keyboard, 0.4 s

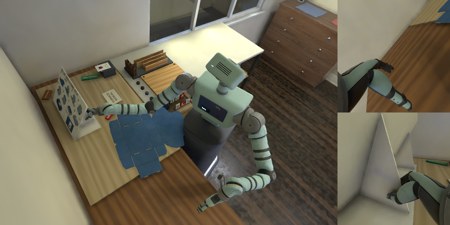R -470 1180 818, -56 71 -43, -61 0 79, 0, tips 13 35 104, 18 45 105, 4 45 106. L 295 1119 261, -8 100 -5, 85 9 53, 81, tips 13 10 103, 18 -89 104, 3 -89 105. Base. Camera 2050, 7 79 61, 100 -9 0

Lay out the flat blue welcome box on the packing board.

R> d14 s53 e5 middle 0 0 -1 L> f1
